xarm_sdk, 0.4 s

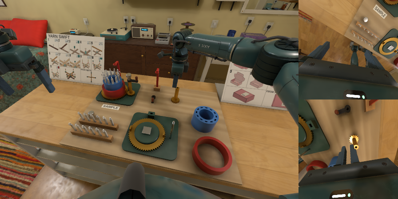R 606 -185 143, -1 0 -100, 94 -33 -1, 13. L 446 324 274, 0 0 -100, 0 -100 0, 110. Base. Head -6 43. Camera 112 -8 510, 73 -7 -68, -10 -100 0
right.set_servo_cartesian([605.5, -184.9, 142.7, -179.3, 0.0, 70.9])
right.set_gripper_position(98)
left.set_servo_cartesian([446.2, 323.8, 273.5, -180.0, 0.0, 0.0])
left.set_gripper_position(850)
base.move(0.0, 0.0, 0.0)
head.move(-5.7, 42.9)

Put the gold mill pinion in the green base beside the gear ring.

right.set_servo_cartesian([624.3, -208.6, 125.5, -179.7, 0.4, 64.3])
left.set_servo_cartesian([446.1, 323.7, 273.8, -180.0, 0.0, 0.0])
base.move(-0.2, -0.1, 0.0)
head.move(-5.5, 43.0)
